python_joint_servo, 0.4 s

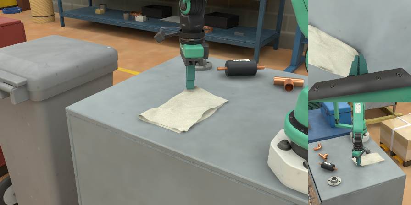R joints -21 28 115 37 116, 384 150 949, 0 0 -100, 100 -9 0, 2. Camera -468 369 1310, 89 -12 -43, -14 -99 -1
arm.servo_j([-0.372, 0.496, 2.009, 0.640, 2.033])
arm.gripper.move(0.002)

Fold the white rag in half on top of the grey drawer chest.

arm.servo_j([-0.361, 0.528, 1.988, 0.629, 2.023])
arm.gripper.move(0.027)
